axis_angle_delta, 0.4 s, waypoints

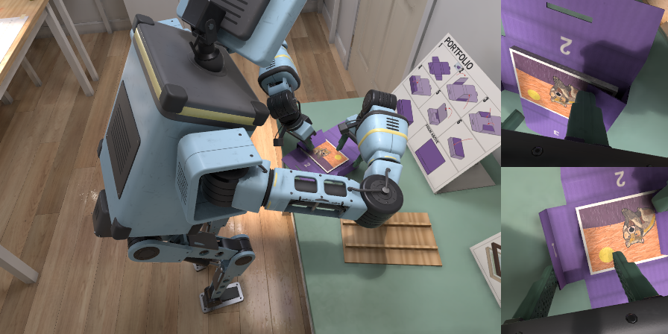R 498 -134 50, -25 7 -97, -21 97 12, 66. L 418 -33 29, 42 -17 -89, -19 94 -27, 0. Base. Camera -14 -711 918, 19 60 -78, 92 -38 -6

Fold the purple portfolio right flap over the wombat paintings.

right position: -0.1 0.3 -2.2; rotation: 0.81 0.58 0.02 4.8; gripper: 6.6
left position: 0.1 0.2 -0.5; rotation: 0.88 0.48 0.04 0.7; gripper: 0.0
base: 0.0 0.0 0.0
